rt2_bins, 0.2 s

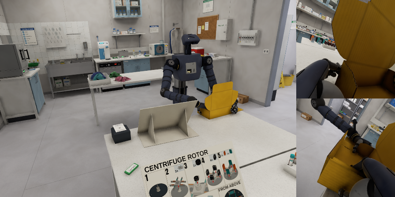R 510 -124 27, -17 24 -96, -4 97 25, 7, tips 16 37 123, 21 58 124, 4 59 123, -12 63 121, -27 64 109. L 565 110 24, 14 -92 -36, -92 2 -39, 92, tips 26 3 124, 21 -104 125, 4 -104 126, -12 -105 122, -28 -103 103. Base. Camera 1778 -1067 726, -89 31 -34, 34 94 -5

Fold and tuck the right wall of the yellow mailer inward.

0 128 127 129 143 127 129 255 129 129 127 128 128 128 128 128 128 128 127 128 128 128 128 128 128 128 128 128 128 10 128 128 128 128 128 128 128 128 128 128 128 128 128 128 128 128 128 128
